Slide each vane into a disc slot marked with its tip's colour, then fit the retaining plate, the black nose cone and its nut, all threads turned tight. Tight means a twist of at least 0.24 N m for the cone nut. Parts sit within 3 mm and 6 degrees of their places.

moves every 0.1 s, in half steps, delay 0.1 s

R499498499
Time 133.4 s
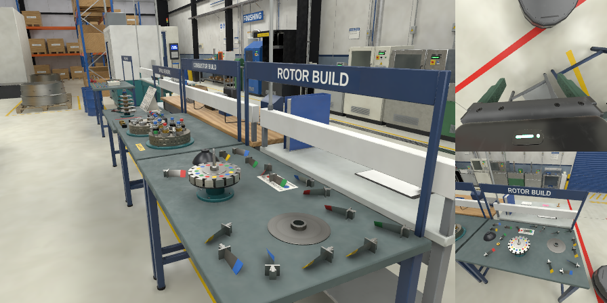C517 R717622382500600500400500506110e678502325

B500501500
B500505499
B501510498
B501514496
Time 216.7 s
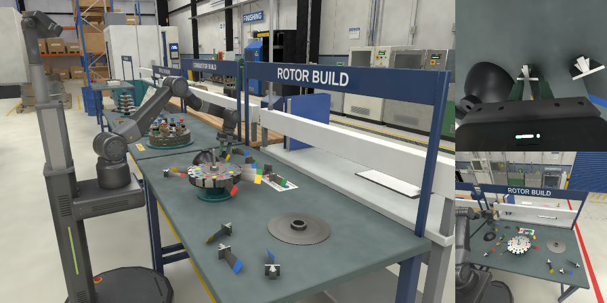C517 R491647702478597491590524537030e435544666

hold
hold
hold
hold
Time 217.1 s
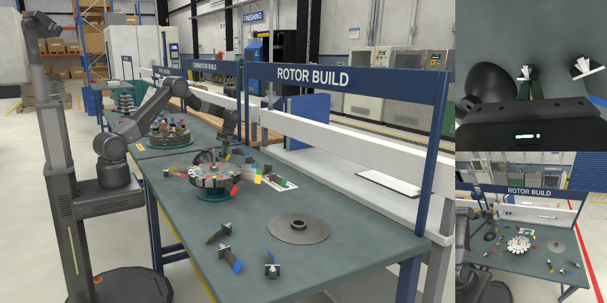C517 R491647702477597490590525537005e435544666

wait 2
R499478499
R499456493501496501500
R496438473501480501500
R496432448500460500500
R495432415500436500500
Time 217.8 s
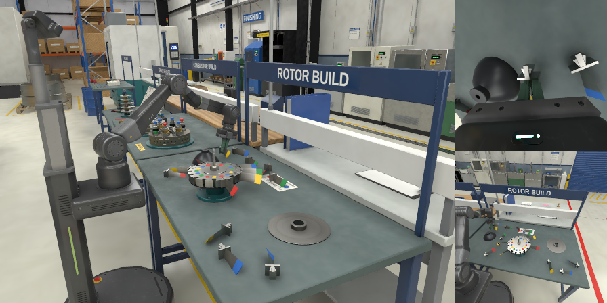C517 R491640700477597489587525543005e433540664

R493438391500416500500
R492448378500406500500
R490458374497400500500
R492464373497398500500
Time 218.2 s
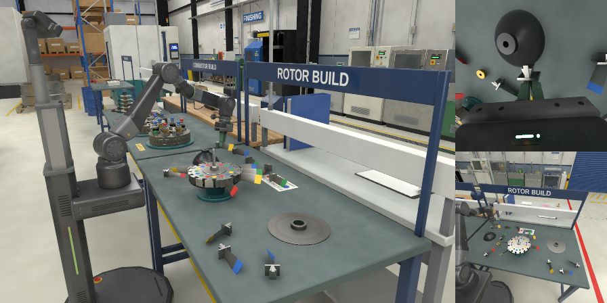C517 R489627679487597480550524583005e426524653

R492468376500398500500
R493472377500398500500
R493474377499398499500
R493476380499398499500
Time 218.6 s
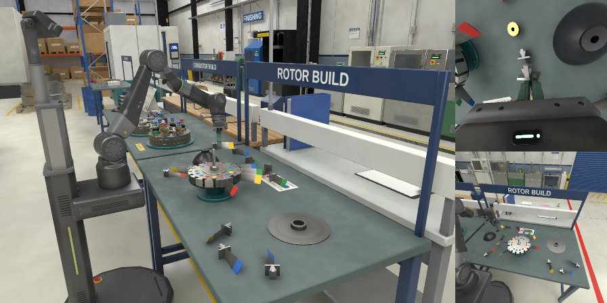C517 R487620652505597477479524595005e415510637

R492478381500400500500
R490480388497406500500
R490484397499410499500
R490488408500418500500
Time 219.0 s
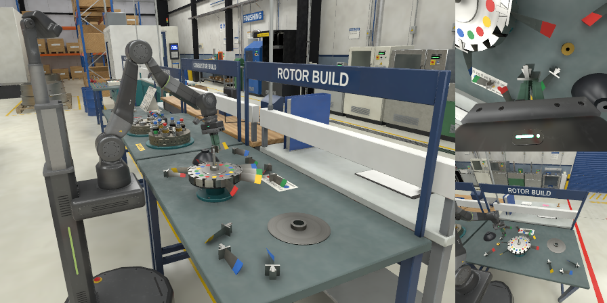C517 R486616627520597486421524556005e404501621

R490492417499428501500
R493500436497444500500
R494508458499460499500
R496514479499478499500
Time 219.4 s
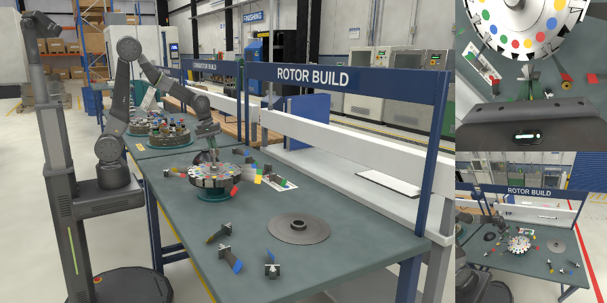C517 R484615609524597498403524509005e399498611

R496518493
R497514500
hold
hold
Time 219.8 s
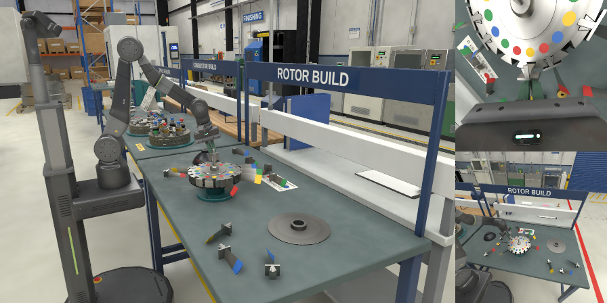C517 R483618606525597500403525499005e401499610

hold
hold
R499498501
R499498504
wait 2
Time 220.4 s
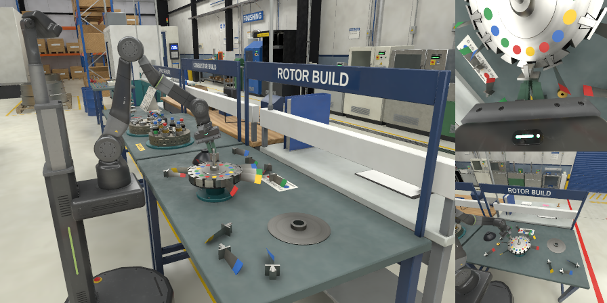C517 R484618607525597500403525499005e401499611

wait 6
R499504496501500501500
R500510494
R499514496
R499518499
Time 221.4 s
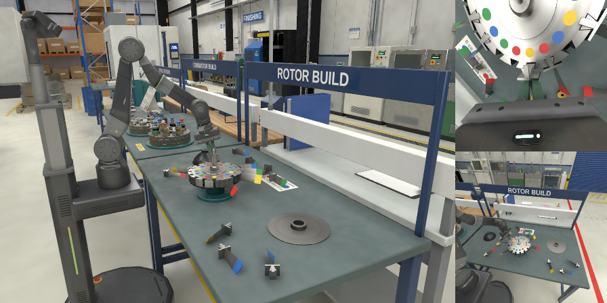C517 R484619606524597501403524499005e402499610

R497524500
R497528500
R499526501
R499522501
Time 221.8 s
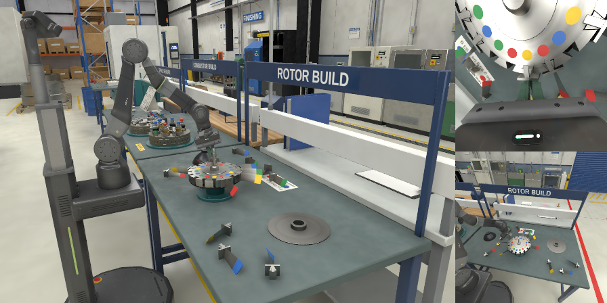C517 R484625606524597501403524499005e406501611

hold
R497502500
hold
hold
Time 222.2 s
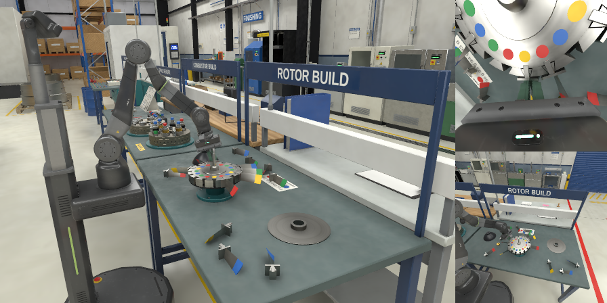C517 R484628606525597501403525499005e408502612

R499500499501500501525
hold
hold
hold
hold
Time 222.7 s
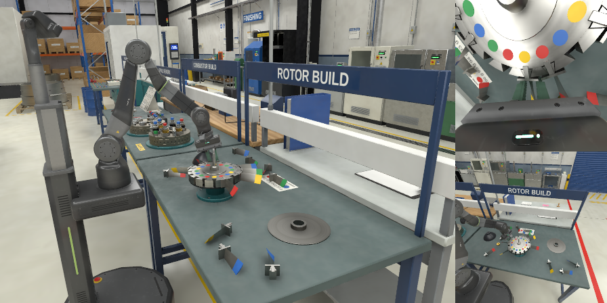C517 R484628606524597501403524499029e408502611

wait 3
R493480501
R490460504500502500500
R494452520500512500500
R504454544500526500500
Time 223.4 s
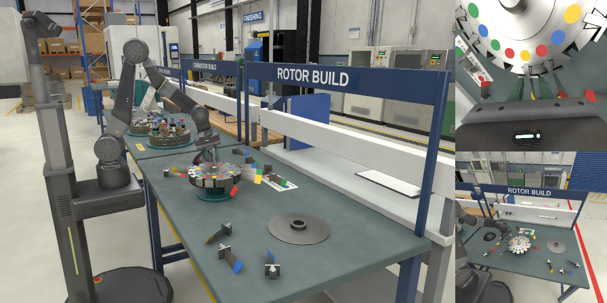C517 R483624606524597501403524500030e405500611

R517456576499544501500
R524458600500558503500
R529460615501568504500
R532464617503572503500
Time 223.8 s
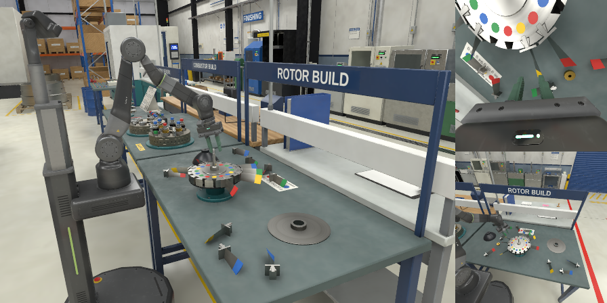C517 R486614621522597494407523528030e402500617

R534466619503572503500
R534468622503572503500
R534468622504572501500
R532470623504572501500
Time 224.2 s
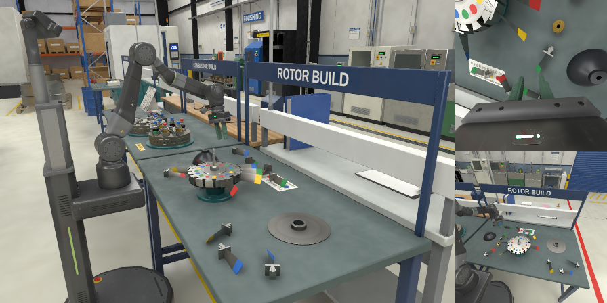C517 R494607647514598485434520572030e409505629

R532474623504572501500
R534478625504572501500
R534486625506574500500
R534496625506574500500
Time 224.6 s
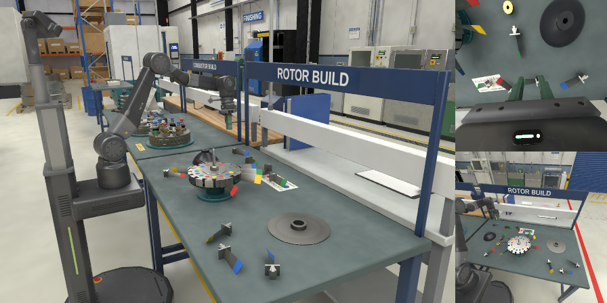C517 R502601674503598482480518596030e421516645

R534514625506574500500
R534534622504572499500
R531560608506564497500
R524584589506554497500
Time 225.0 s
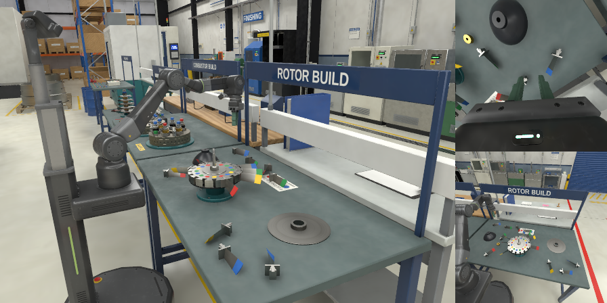C517 R509604701494599486534516593030e433538662

R515600561504538499500
R510606535501522499500
R506586514501512499500
R500562503
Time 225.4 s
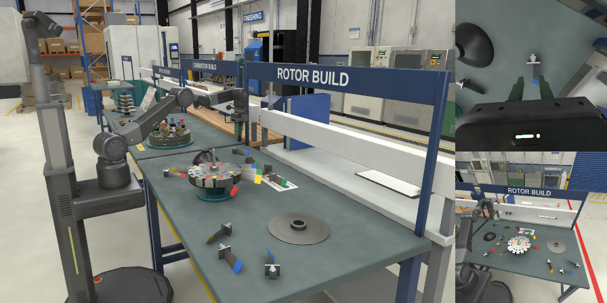C517 R513625716491599489560514579030e440559672

R500538497
R499522496
R499510496
hold
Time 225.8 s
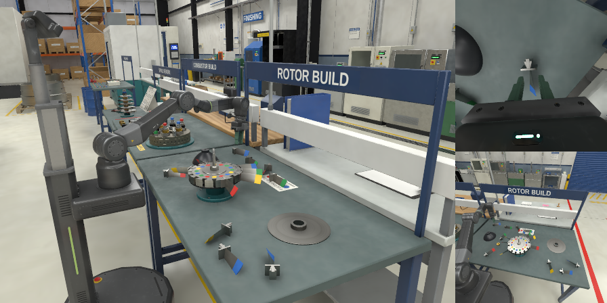C517 R513635716491599490562513578030e441562673

hold
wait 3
R499496496
hold
hold
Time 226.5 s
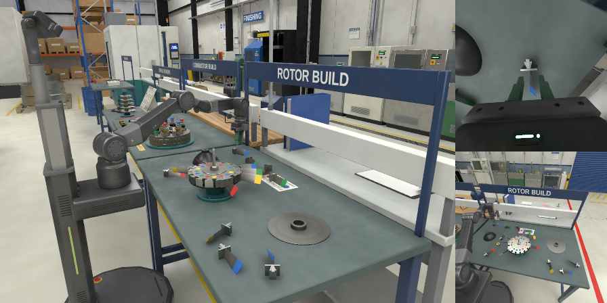C517 R513635716491599490562513578030e441562673

hold
R499512496
R499526493
R497542489
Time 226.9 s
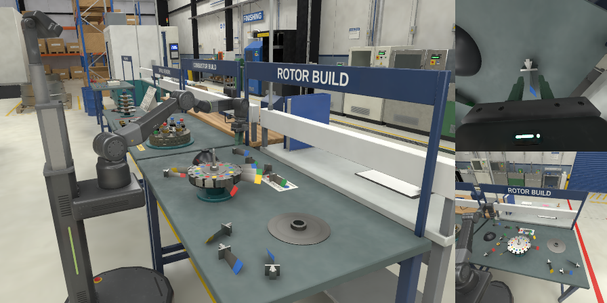C517 R513637716491599490562513578030e441562673

R496546490
R496540493
R497526494
R499512496
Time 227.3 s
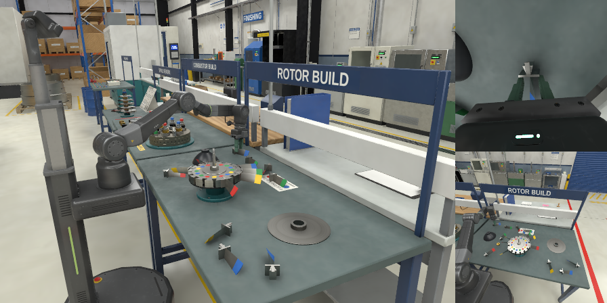C517 R513646714491599490562513578030e442563673

R497502497
hold
R499498499501500499470
hold
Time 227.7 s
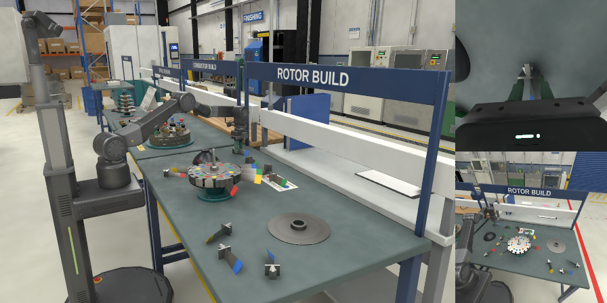C517 R513647714492599490562513578030e442564673

hold
hold
hold
hold
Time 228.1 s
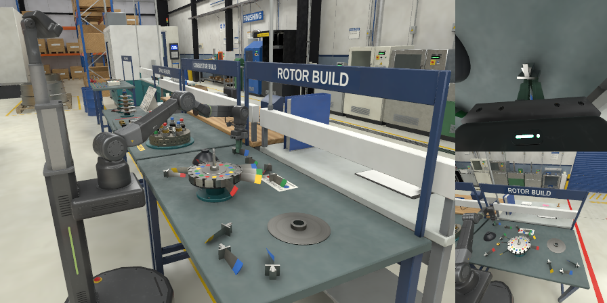C517 R513647714492599490562513578006e442563673

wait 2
R497480497
R494460492500496500500
R480448472500480500500
R462450450499462501500
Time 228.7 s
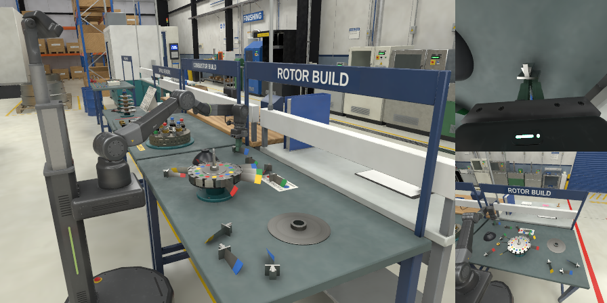C517 R513643714492599490561513578005e441560672

R442448425499442501500
R429452407496426501500
R424456395496420501500
R422462394496416501500
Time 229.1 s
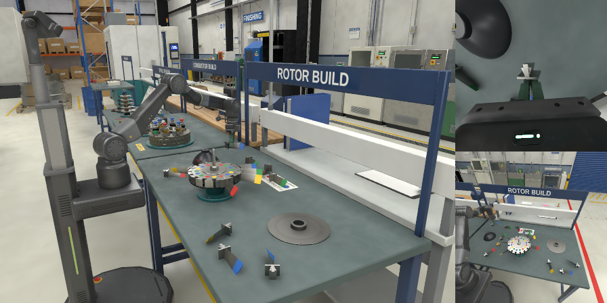C517 R501633699497599487525514596005e431537663

R424466392494414500500
R427466390494414500500
R432466387496414499500
R439466382496412499500
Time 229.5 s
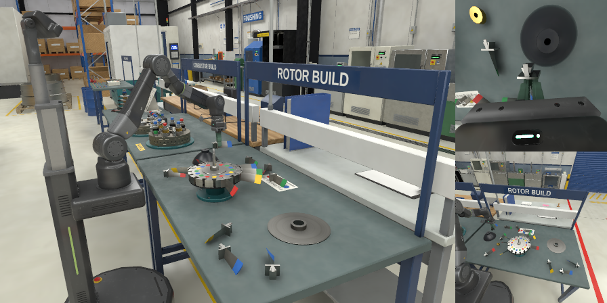C517 R485626677506599484463517591005e415515648

R445466380496412499500
R451466380496412499500
R459466377497412497500
R465466377497414497500
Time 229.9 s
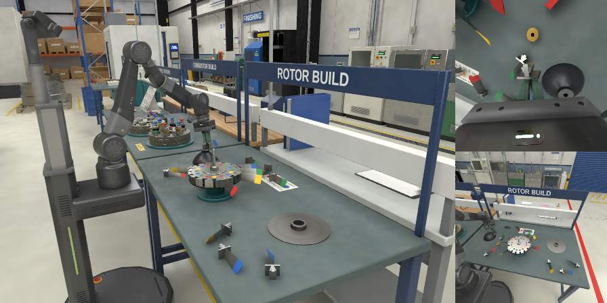C517 R473619652517598490415519550005e399501629

R472468381499418496500
R478470387500422497500
R480476392499426499500
R483480395499430499500
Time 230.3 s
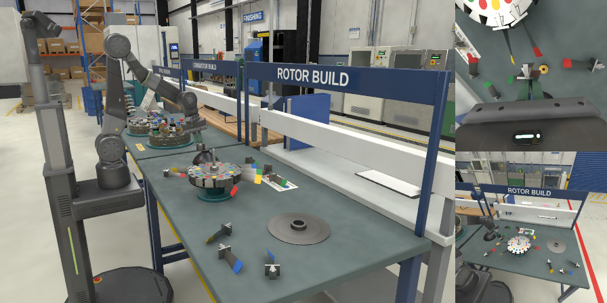C517 R466612626522598503403522492005e384495612

R485488400500432497500
R485500402500434497500
R486516415499442499500
R492530443500460500500
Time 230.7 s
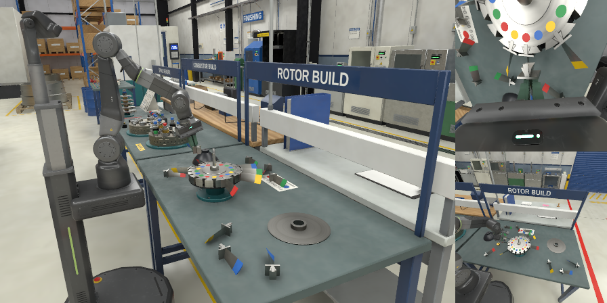C517 R462610604520597514420525446005e379494605

R496538473500478500500
R499532490
R499520499
R499508501
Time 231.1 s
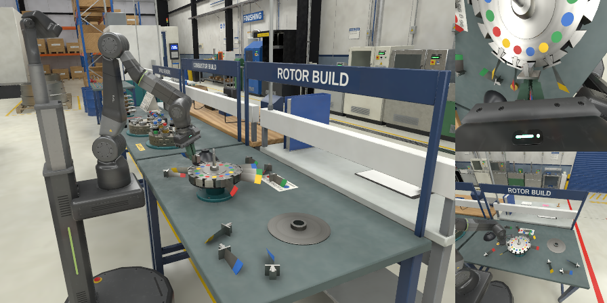C517 R461617596517597518432525431005e386495604

R499502501
hold
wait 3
R500500503
hold
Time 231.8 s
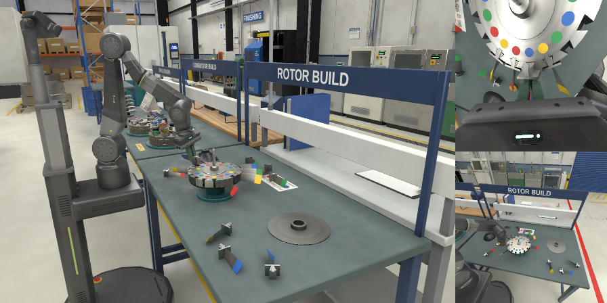C517 R461618596517597518432525431005e387495604

R500500503
hold
hold
R499504501501498501500
R499510504503498503500
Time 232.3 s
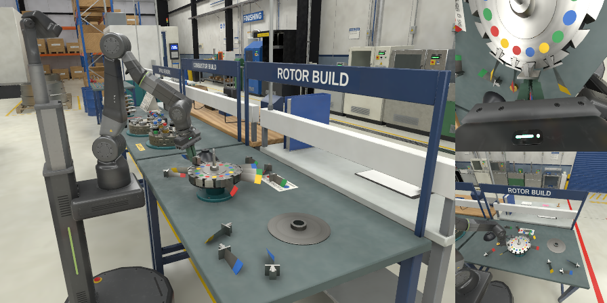C517 R461618596517597518432525431005e388495604

R500514503
R499518501
R497524500
R499528501
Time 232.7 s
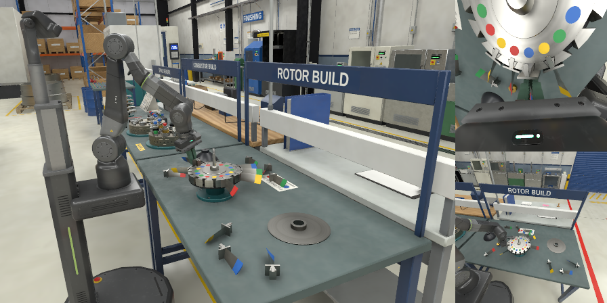C517 R461622597516597519432525431005e391496603

R500526500
R499522501
R499512501
hold
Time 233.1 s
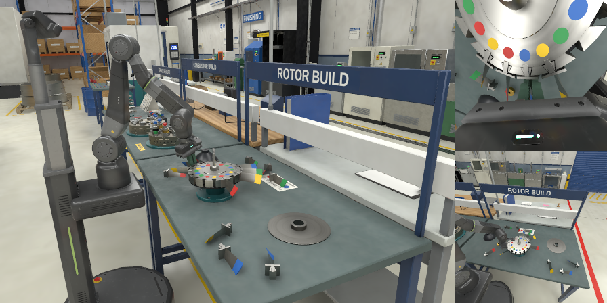C517 R461628597516597519432525431005e396497603

hold
R499502501501500501525
hold
hold
hold
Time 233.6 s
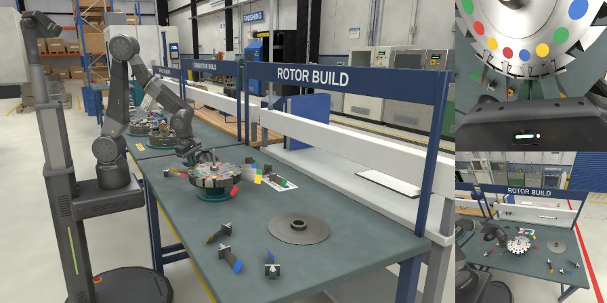C517 R461628597516597519432525431005e397497603

hold
R499498499
hold
hold
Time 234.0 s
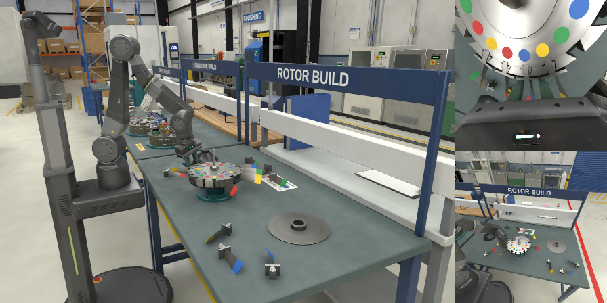C517 R461628597516597519432525431030e397498603

hold
R497478500
R496454499
R492422500499508499500
R486398503500518500500
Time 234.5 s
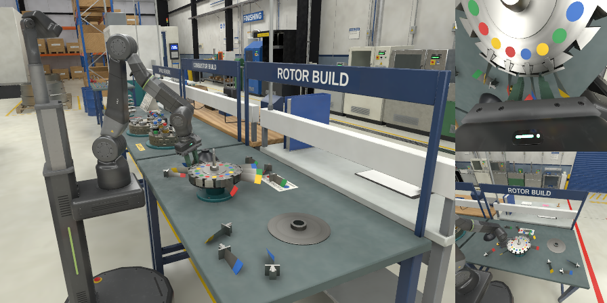C517 R461623596516597520432525431030e393496603

R475394517500542500500
R467410530500564500500
R466442540500574500500
R467472541500578500500
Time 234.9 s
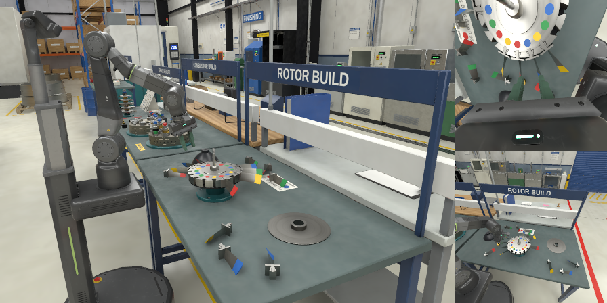C517 R456602600521597514415525453030e368493604

R470490544500580500500
R469502545500580500500
R467510547500580500500
R467518547500582500500
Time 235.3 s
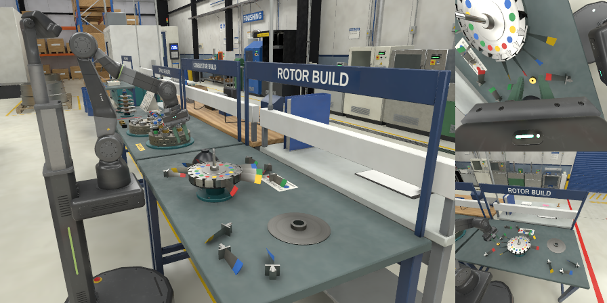C517 R449599609525597499403525507030e356494601

R466524545500582500500
R465530549501586501500
R460538554501592501500
R457548556501596501500
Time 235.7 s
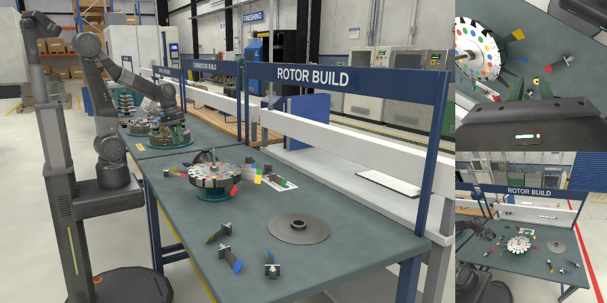C517 R442604619520597484425525561030e361494600

R455564556501600501500
R456578552501596501500
R463588540501578501500
R473590524503556500500
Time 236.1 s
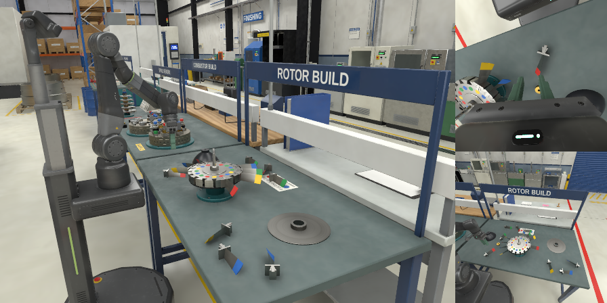C517 R432617631505597475483526595030e375494613

R484576510503532500500
R492554500
R497536494501504501500
R499522496
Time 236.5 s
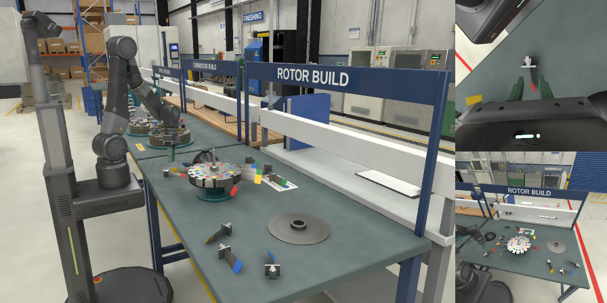C517 R429633634498597475509525596030e387498626

hold
hold
hold
hold
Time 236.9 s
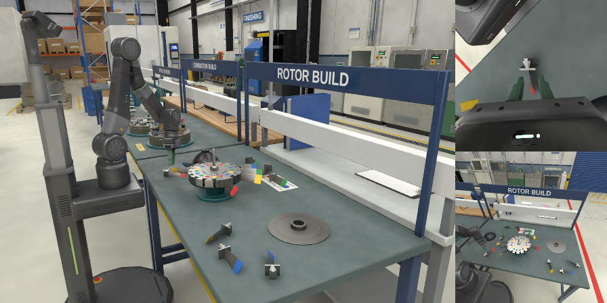C517 R429636634497597475510525596030e390499629

R500512494
R501528490500498500500
R500540486
R499546484
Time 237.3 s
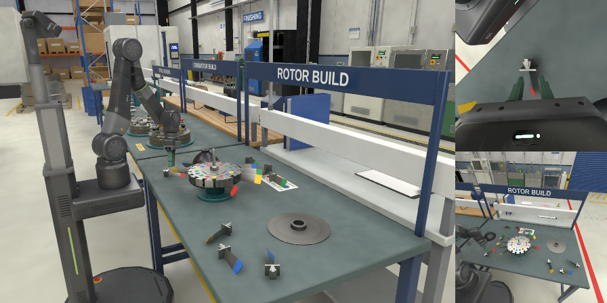C517 R429639633497597475510525596030e392500631

R499540487
R499528493
R499512496
hold
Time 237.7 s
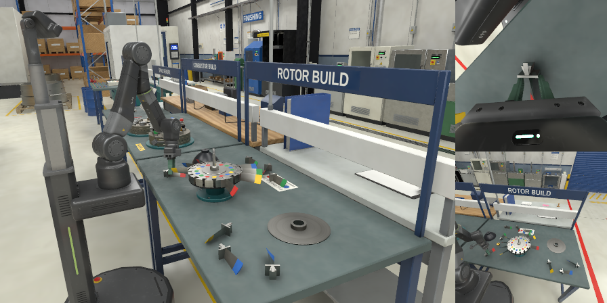C517 R429647631497597475509525596030e400504637

hold
R500500500500500500470
hold
hold
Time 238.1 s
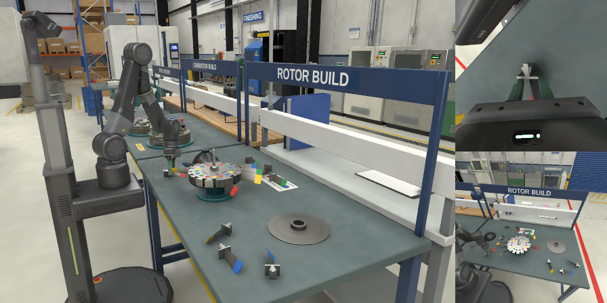C517 R429647630497597475509525596030e401504637

hold
hold
hold
hold
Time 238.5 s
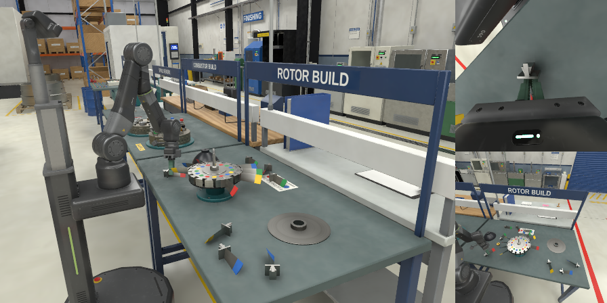C517 R429648630497597475509525596005e401504637

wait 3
R500498497
hold
hold
R499500499
hold
R499496499
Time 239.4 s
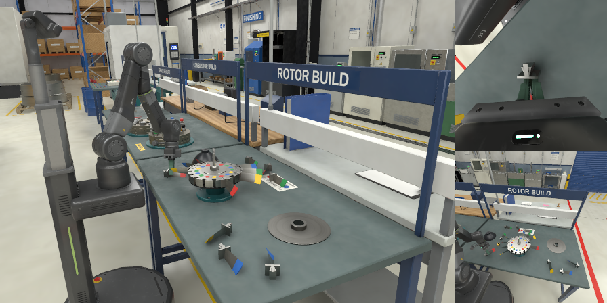C517 R429648630497597475509525596005e401504637

R499478499
R501454499501498499500
R511422494500492500500
R527398487500486500500
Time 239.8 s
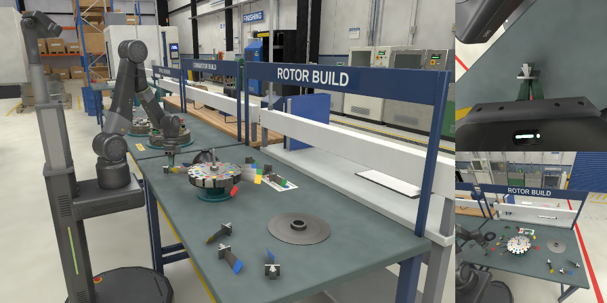C517 R429641630498597476508524597005e396501633

R554396477500472500500
R582408466499456499500
R606430459497442500500
R620452456497436500500
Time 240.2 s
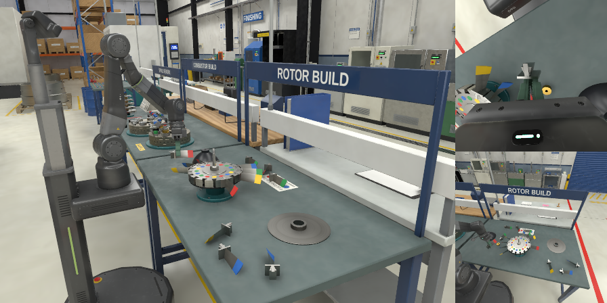C517 R442620625504597477484524596005e383495617

R627468452499432499500
R629474451499430499500
R630478452499428499500
R629484454499430499500
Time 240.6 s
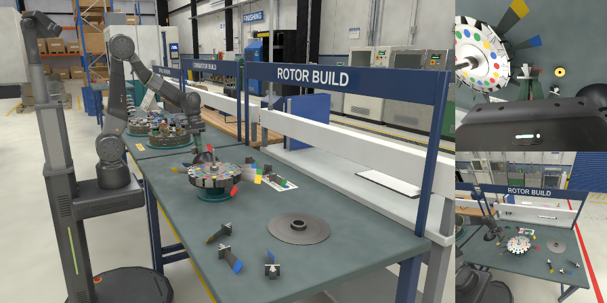C517 R469613614514597481439524576005e390496614

R617496456499436499500
R600506462499444499500
R571520475500460497500
R541530485500476497500
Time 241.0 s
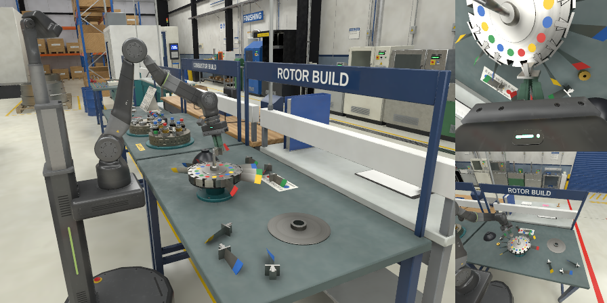C517 R493612606521597489413524542005e404500613

R516530493
R503522497
R499510501
R497502500
